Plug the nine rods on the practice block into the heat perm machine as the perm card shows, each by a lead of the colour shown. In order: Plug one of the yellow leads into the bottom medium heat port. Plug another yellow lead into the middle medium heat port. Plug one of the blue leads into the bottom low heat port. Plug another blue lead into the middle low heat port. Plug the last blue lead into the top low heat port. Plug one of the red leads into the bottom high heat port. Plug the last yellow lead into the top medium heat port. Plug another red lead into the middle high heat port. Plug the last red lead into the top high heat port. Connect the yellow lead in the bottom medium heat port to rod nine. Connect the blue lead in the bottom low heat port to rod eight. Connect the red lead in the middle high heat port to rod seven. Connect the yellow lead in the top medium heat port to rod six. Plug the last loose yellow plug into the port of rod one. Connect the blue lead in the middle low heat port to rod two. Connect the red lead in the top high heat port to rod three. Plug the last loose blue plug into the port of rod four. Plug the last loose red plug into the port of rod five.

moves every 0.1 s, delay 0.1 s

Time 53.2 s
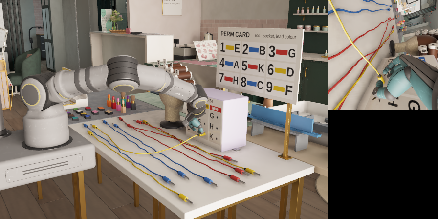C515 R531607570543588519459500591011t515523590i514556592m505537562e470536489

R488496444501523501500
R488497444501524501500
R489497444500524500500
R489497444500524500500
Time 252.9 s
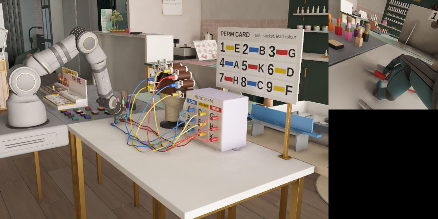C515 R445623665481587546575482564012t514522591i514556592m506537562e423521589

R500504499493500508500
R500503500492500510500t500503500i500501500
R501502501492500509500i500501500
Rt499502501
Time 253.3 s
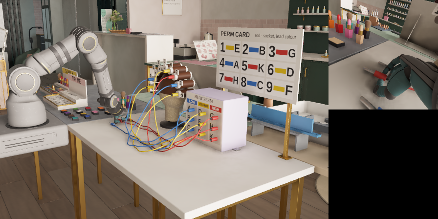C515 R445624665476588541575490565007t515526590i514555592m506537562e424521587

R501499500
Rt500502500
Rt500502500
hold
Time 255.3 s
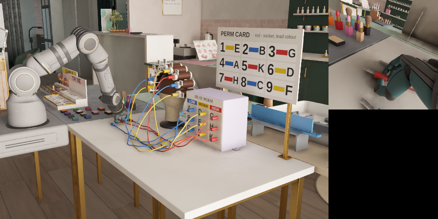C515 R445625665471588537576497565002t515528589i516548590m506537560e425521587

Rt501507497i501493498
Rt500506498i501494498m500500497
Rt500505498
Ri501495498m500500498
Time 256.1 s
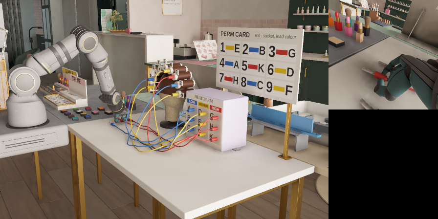C515 R445623665472588538576497564003t515527590i516549592m506537554e424519586

R502462498500521501500i500496498
R503461497500524500500t501504498
R503461497500525500500t501506498i501495498
R504461497500526500500t501507497i501494497
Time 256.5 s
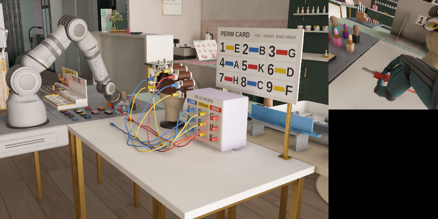C515 R446611664479588542588498548004t515527590i515549592m506538552e412508589

R504462497500526500500i502493497
R504463497500526500500t501508496i502492496
R504465496500525500500t501509496i501491495
R505467495500523501500t501510496
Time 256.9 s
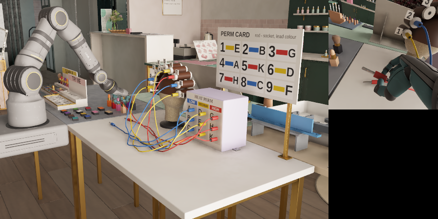C515 R447598663493588547599498517003t515527590i517548592m506538552e387501595

R506466495500522500500t501509496e412525533
R509463495501523499500
R510460494501524498500
R512460491501525498500
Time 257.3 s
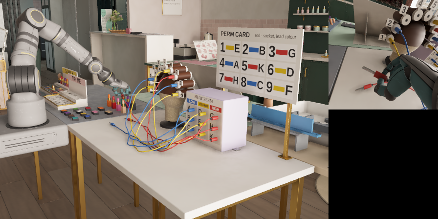C515 R450590661502588547600500495003t515528590i515548592m506538552e367506603

R514464488500525499500
R515467485500526499500
R516469484500526500500
R516469483500526500500t501508497i502492496
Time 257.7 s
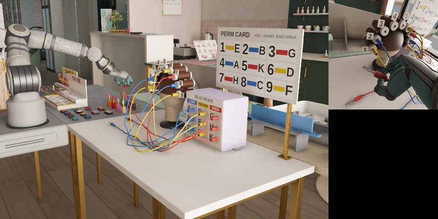C515 R454578657516588545594500467003t515528590i515548592m506538552e352521610

R517470484500526500500
R519473485499525500500
R522477488499525500500t501505498i501494497
R527486493500524501500t501503499i500496498
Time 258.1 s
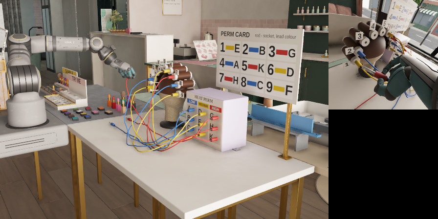C515 R460568652528588539581500441003t515528590i516549592m506538552e353529615

R531495498500524501500m500500501
R531502502500520500500t501504499i500495498
R526505503500515500500t500506498i500494497
R517504502500509500500
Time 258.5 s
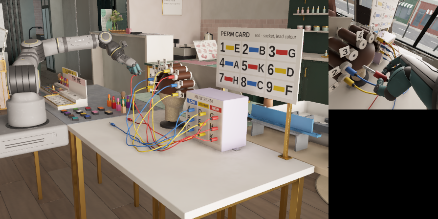C515 R469565651537588529562500422004t516527590i516549592m506538553e365534620

Rt500507497i501493496
Rt501506498i501494497m500500499
Rt501503499i501496498
Rm500500501
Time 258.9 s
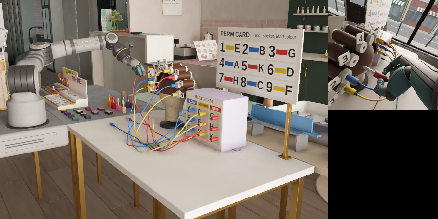C515 R473566651539588526555500417003t515527590i515549592m506538553e371537622

hold
Rm500499502
hold
R501499499
hold
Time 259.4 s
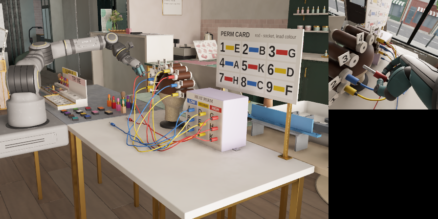C515 R473566651539588526556500417003t515527590i515549592m506537555e370536621

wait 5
R505501501500501500500
R509502504500502500500
R512504505500503500500
R512504506501503500500
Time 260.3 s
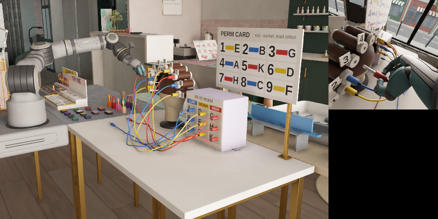C515 R475566652539588526554500416003t515527590i515549592m506537555e373537622

R511503505
R509501505
R509500504
R508499503
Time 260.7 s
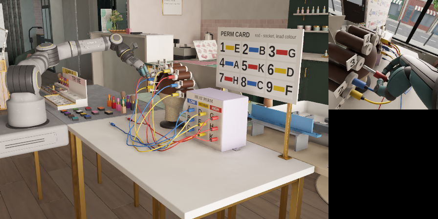C515 R478567654540588525553501415003t515527590i515549592m506537555e377538622

R506499502
hold
Rt501505498
Rt501504498
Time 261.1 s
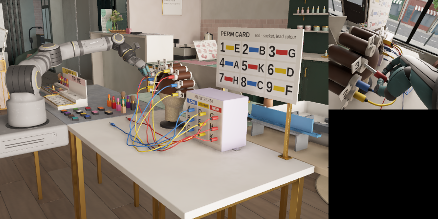C515 R480567655540588525553501415003t515527590i516548592m506537555e380538622

hold
hold
R497500497500500501500
R495500495499501502500
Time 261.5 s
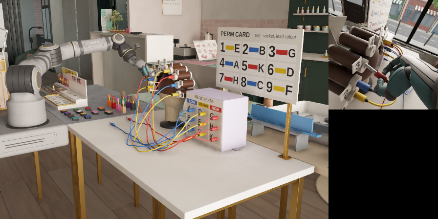C515 R480567655540588526553501415003t515527590i515549592m506537555e380538622

R495499495497501506500
R497499497495502510500
R500498499493502513500
R501498500493502513500
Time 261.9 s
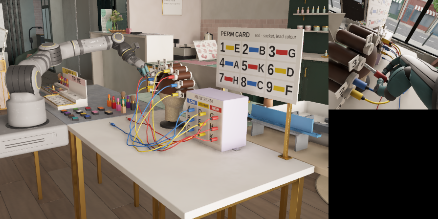C515 R478567654534591522551501414003t516527590i515549592m506537555e383537621

R503498501494502511500
R504499501
R505499502498501504500
R506499502
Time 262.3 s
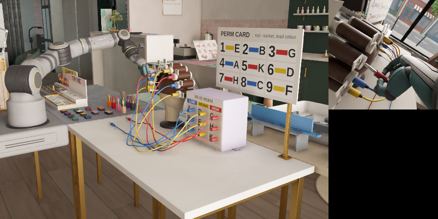C515 R478567654524596515550501413003t516527590i516549592m506537555e391536620

hold
hold
hold
hold
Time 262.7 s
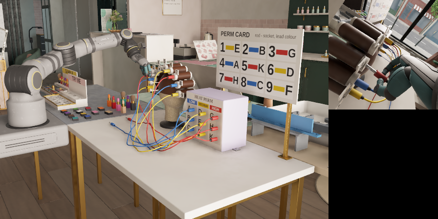C515 R479567655523596514549501413003t516527590i516549592m506537555e396537618

R501498500504500495500
R501495500507500490500t501507497i501493497
R500494500509500486500t501511496i501490495m500501499e463502510
R500493500509500486500t501512495i502489494e465504508
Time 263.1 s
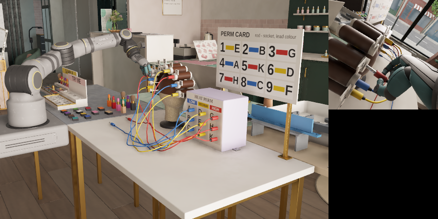C515 R480566655527595517549502413003t516527590i515549592m506537555e392536619

R503494501507500489500
R506496503t501510495m500500499
R509498505
R510500506t501511494i502488493
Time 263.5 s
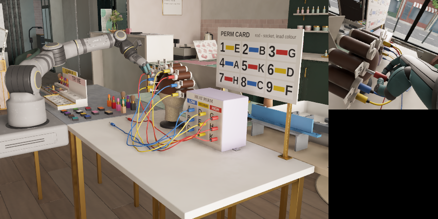C515 R480565656539589525550503413002t516528590i516549592m506538554e384537621

R511501507t502513493i502486491
R511501507t503515492i503484490
R511501507t503517491i503482488
R512500508t504519489i503481486
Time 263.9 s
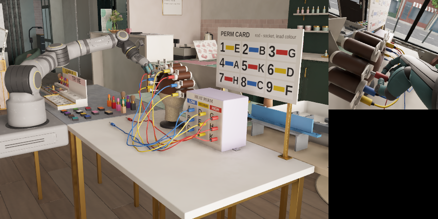C515 R483565658540588525549503413002t514528590i516549592m506538553e388538621

R514501509t506520488i505479485
R514501510t505520487i505479484
R510501507
Rt505520488
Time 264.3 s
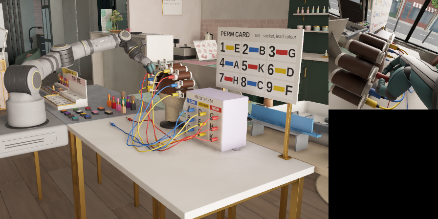C515 R486565660540588525549503413001t512529589i515549592m506538553e395539619

hold
hold
R503500501t505515492i504483489
R500499499t502505498i501493497
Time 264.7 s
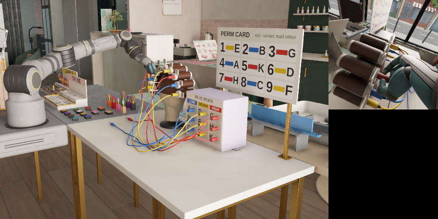C515 R486565660540588526549503413001t511530589i515549592m506538553e396539619

R499499498t500501500i500499500
Rt500499500i500499500
Ri500500499
R501500499t500499499i500501499
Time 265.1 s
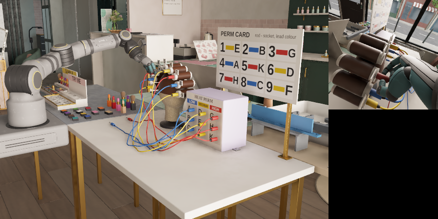C515 R486564660540588526549503413004t510528590i515551593m506538553e393538620

Rt500495500i499505499
Rt502493501i499507499m500499504
Rt503495501m500500505
Rt503499501i500502500m500500505
Ri500499500m500500505
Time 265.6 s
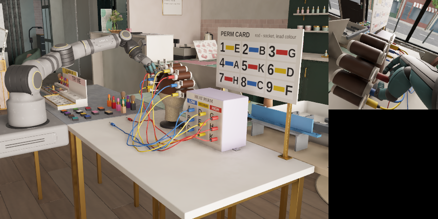C515 R486564660540588526550503413012t512522590i514557592m506537556e393538620

Rt501501500m500499504
R496494496
R489485492500499500500m500500502
R480480488500495500500m500500502
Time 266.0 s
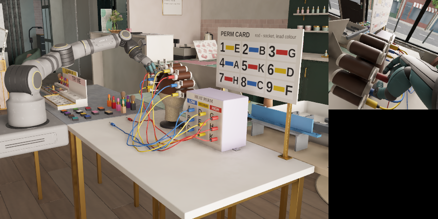C515 R486564659539588525550503413011t514523590i514556592m506536561e393538620

R470484484500488500500
R464493481500482499500e431484500
R461499480500478499500e429483494
R461503480499476499500
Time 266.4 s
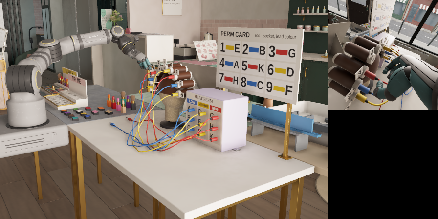C515 R476559655536588531561503421011t514523590i514556592m506536563e371532620

R462506480499476499500
R465510481499476499500
R467513482499476499500
R471517485499476500500
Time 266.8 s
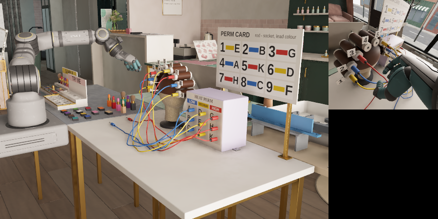C515 R464560650529588539579502439011t514523590i514556592m506536563e357526615

R474521487499476500500
R478526489499476500500
R482530490499476499500
R486535492500476499500
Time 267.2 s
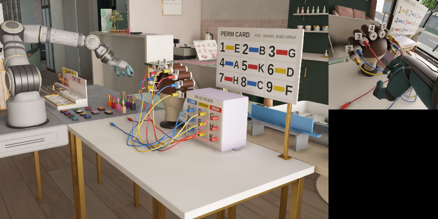C515 R455567646517588545593501463011t514523590i514556592m506536563e349514604

R489540493499476500500
R491540495499478500500
R492534496499481500500
R494525499500484499500
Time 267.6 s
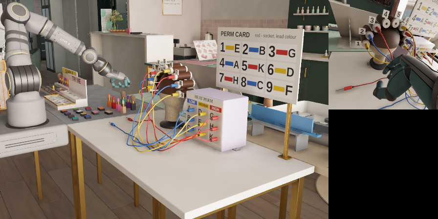C515 R450580643505588547599500489011t514523590i514556592m506536563e363498591

R495520500501485499500e552489471
R495521501501483499500e544497482
R494526500501482499500
R493532500501479500500
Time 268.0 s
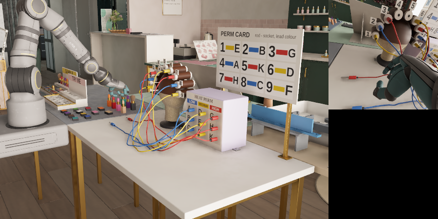C515 R448589643498588547600498507011t514523590i514556592m506536563e382492581

R491537499501478500500
R490540499501476501500
R490542498500476501500
R491538498500478501500
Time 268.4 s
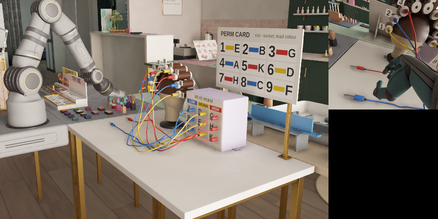C515 R445600643489588545595497530011t514523590i514556592m506536563e394495582

R493531498500482501500
R495521498500488500500
R497512499
hold
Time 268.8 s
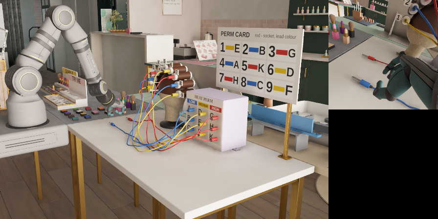C515 R442610642478588542586497550011t514523590i514556592m506536563e405501584

hold
hold
hold
R498511505
R496522510
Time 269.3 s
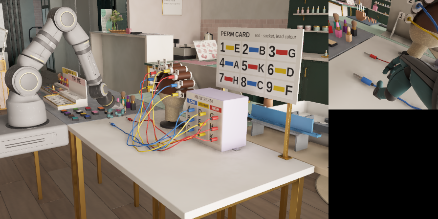C515 R442612642478588541585497552011t514523590i514556592m506536563e406502585

R494528513
R495527512
R495523510
R496520509t501502500i501497500
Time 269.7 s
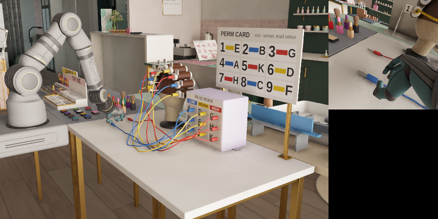C515 R440619646478588541585497552011t514523590i514556592m506536563e408507591

R497513506t501505500i501495500
R498507503
Ri500495500
R500500499
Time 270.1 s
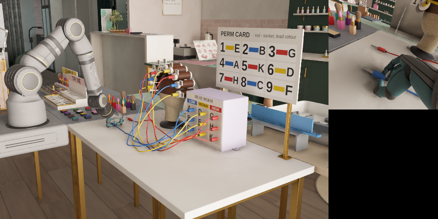C515 R439624648478588541585497552005t515527590i515552592m506536563e410511595

Rt500500499i501497498m500500499
R501497500500501501500t500509495i502489493m500500498
R501485500500503501500t502516491i504483489m500500497
R502472499501506500500t501512494i502488493m500500497
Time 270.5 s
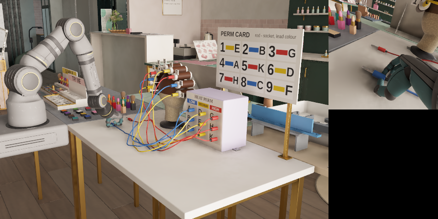C515 R439624648478588541585497552003t515527589i515549591m506536562e410511595

R503461499501512500500t501509497i501491497m500500497
R504457498500518500500t501507497i500493497m500500497
R505455499500523500500i499493497
R505454498500525500500i502492496m500500497
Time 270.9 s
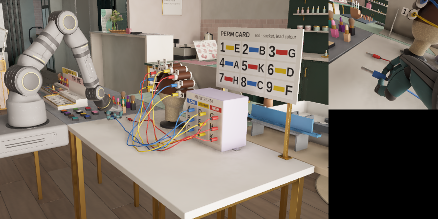C515 R440614648482588544591497542002t514528590i515549591m506536558e403504591

R505454498500525501500t502508496
R505455498500525501500t502510496i502490495m500500497
R505460499500522501500i501489494e452489495
R505466499500520501500t501511495m500501498e453495501
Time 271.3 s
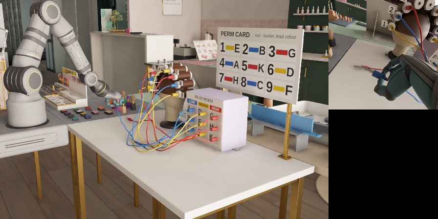C515 R442599647495588547599498515002t515528589i516549591m506536555e388495586

R506470499500517500500e453501507
R507472500501516500500t501510496i502490495e463502505
R508474501501514499500e481499497
R509476500501513500500t501509496i502491495e500495489
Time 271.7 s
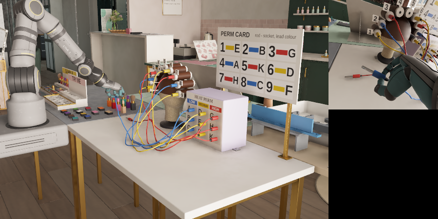C515 R444589647504588547600499494002t515528590i515549592m506537553e374494587

R511478497500514500500t501506498i501493497m500501499
R516474495500518501500t500503499i500496498
R520469494499521501500m500500501
R524466493500524501500
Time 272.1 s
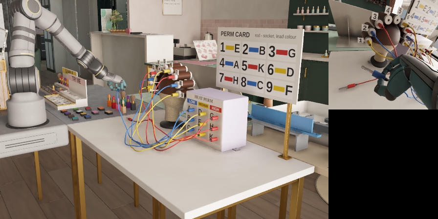C515 R447581647512588547597498478003t515528590i515549592m506538552e375493583

R526466492500524501500
R528466492500525501500m500500501
R529466492500525501500t501504499
R530467493500525501500
